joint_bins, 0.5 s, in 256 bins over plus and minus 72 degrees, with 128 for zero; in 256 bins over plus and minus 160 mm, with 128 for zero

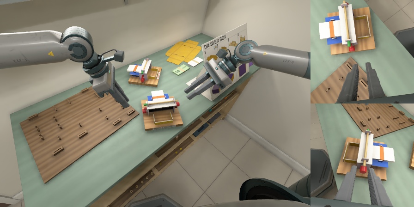R joints 81 73 -88 111 -57 57 119, 526 -275 130, 5 71 -71, 100 -7 0, 28. L joints 98 29 -94 115 -82 68 -10, 517 6 158, -1 -32 -95, -100 7 -1, 18. Torso joints 657. Base. Camera 131 -20 579, 63 -16 -76, -24 -97 0

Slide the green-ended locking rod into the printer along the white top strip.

128 128 128 128 128 128 128 55 128 131 128 131 128 128 129 35 128 128 128 128
